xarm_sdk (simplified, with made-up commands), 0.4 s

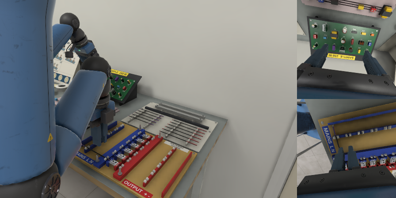R 274 -105 859, 0 1 -100, 100 4 0, 13. L 550 239 986, 50 3 -87, -1 100 3, 94. Base. Camera -60 -505 1223, 76 51 -40, 58 -82 5
right.set_servo_cartesian([273.8, -105.4, 858.7, 179.9, -0.3, 92.1])
right.set_gripper_position(121)
left.set_servo_cartesian([550.0, 238.8, 986.2, 178.2, 30.0, 179.7])
left.set_gripper_position(850)
base.move(0.0, 0.0, 0.0)

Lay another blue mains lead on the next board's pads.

right.set_servo_cartesian([369.6, -97.3, 865.1, 180.0, -0.2, 92.1])
left.set_servo_cartesian([550.8, 239.4, 985.7, 178.3, 30.0, 179.7])
base.move(-0.1, 0.0, 0.0)
